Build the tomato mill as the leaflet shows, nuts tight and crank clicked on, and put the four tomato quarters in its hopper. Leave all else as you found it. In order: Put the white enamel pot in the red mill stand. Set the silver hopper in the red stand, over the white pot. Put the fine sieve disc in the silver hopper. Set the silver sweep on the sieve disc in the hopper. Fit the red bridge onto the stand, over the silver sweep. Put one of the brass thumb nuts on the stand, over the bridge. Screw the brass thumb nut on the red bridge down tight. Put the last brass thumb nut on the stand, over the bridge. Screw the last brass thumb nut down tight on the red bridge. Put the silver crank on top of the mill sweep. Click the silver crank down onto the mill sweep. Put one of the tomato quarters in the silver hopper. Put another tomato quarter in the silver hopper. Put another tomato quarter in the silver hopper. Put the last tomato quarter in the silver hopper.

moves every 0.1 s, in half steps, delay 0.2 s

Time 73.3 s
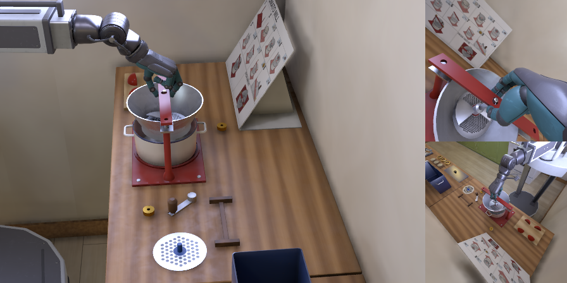C536 R467740639502600499599498511025t515527622i524568622m506567622r492529564l483531556e414690633

R502488499
hold
R503498501
hold
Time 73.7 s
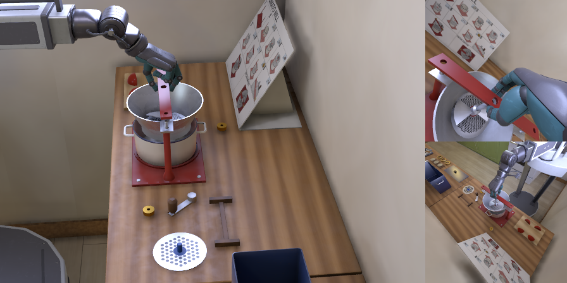C536 R467736638502600499599498511025t515527622i524568622m506567622r492529564l483531556e414687633

hold
hold
R503500501501502502500
R503504501
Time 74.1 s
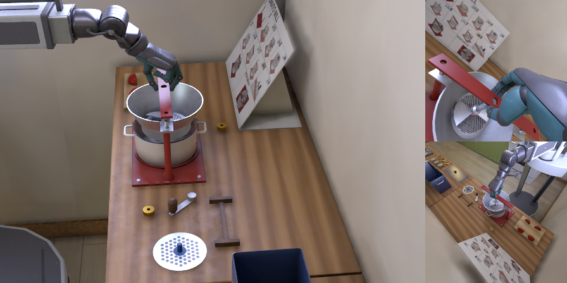C536 R467736639502600499599498511025t515527622i524568622m506567622r492529564l483531556e414687633

R503506501501502502500
R502508499
R502510499
R502510499
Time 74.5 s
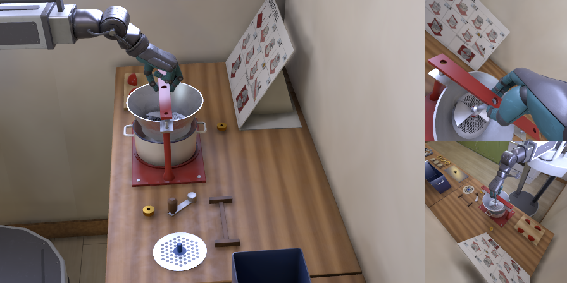C536 R467737639501600499600499509025t515527622i524568622m506567622r492529564l483531556e415687634

R500510500
R500510500
R502510499
R502510499
